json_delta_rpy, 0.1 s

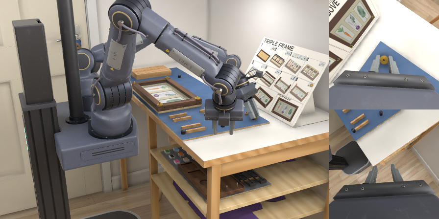R 346 -442 122, 24 41 -88, 87 -50 0, 39. L 635 -193 30, 24 -41 -88, -87 -50 0, 23. Camera -257 -1450 653, 35 86 -37, 92 -38 -3

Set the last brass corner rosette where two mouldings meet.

{"left": {"position": {"x": 0.1, "y": -0.8, "z": 11.8}, "grip": 0.00}}
